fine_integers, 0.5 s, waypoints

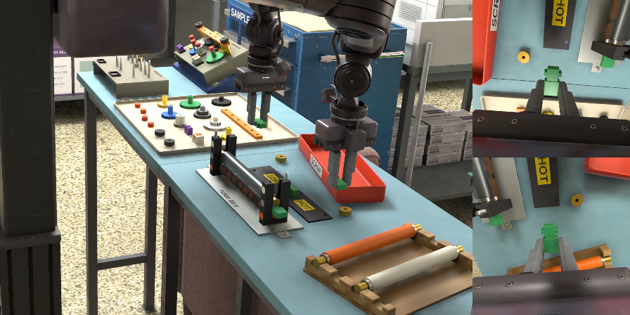R 462 -188 108, -1 0 -100, 100 0 -1, 21. L 464 181 107, -1 0 -100, -100 0 1, 21. Base. Camera -332 -1357 706, 41 83 -37, 91 -41 6
46245,-18778,10831,-22226,-22134,66,2072,46433,18059,10658,22150,-22189,-84,2074,0,0,0

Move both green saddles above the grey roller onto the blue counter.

47413,-19227,2727,-22261,-22191,-14,1174,47597,18533,2524,22191,-22235,21,1197,0,2,2
